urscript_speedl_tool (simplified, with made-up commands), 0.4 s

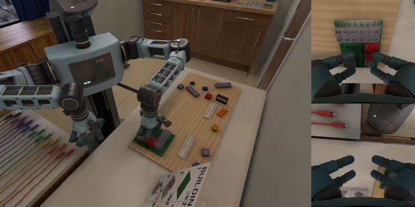R -270 575 403, 0 100 0, 46 0 89, 32, tips 19 -24 109, 19 24 109, -19 24 109, -19 -24 109. L -27 623 459, 1 100 1, -54 2 -84, 32, tips 19 24 109, 19 -24 109, -19 -24 108, -19 24 109. Base. Camera 1451, -1 69 72, 100 2 0

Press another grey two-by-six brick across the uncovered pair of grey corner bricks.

right: speedl(in_tool([0.000, 0.001, 0.000, 0.00, 0.00, 0.00]), a=5)
right: rq_move(181)
right: set_thumb([0.000, 0.000, 0.000])
right: set_index([0.000, 0.000, 0.000])
right: set_middle([0.000, 0.000, 0.000])
right: set_ring([0.000, 0.000, 0.000])
left: speedl(in_tool([0.007, -0.254, 0.020, -0.02, 0.02, 0.31]), a=5)
left: rq_move(181)
left: set_thumb([0.000, 0.000, 0.000])
left: set_index([0.000, 0.000, 0.000])
left: set_middle([0.000, 0.000, 0.000])
left: set_ring([0.000, 0.000, 0.000])
set_base([0.000, 0.000, 0.000])
